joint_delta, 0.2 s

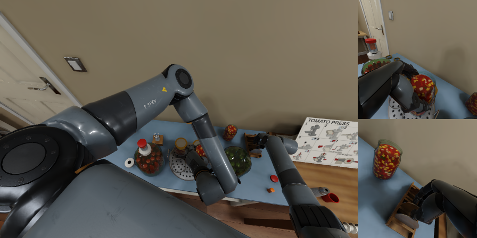R joints 29 20 -22 50 36 -38 -9, 657 -269 73, -4 -1 -100, 96 29 -4, 15, tips 17 31 124, 25 62 124, 6 62 125, -13 40 67. L joints 87 10 -116 106 -130 102 36, 380 38 231, 64 -16 -76, -24 -97 -1, 68, tips 17 -5 124, 28 -91 125, 6 -89 124, -14 -43 56. Torso joints 846. Base. Head 25 53. Camera 118 30 832, 54 25 -80, 42 -91 0

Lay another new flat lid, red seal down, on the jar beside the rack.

R498501500503499499501501t500500500i500501500r500500499 L477421482461463495489485t504460493i498520499m500519496r500500500 B500500500
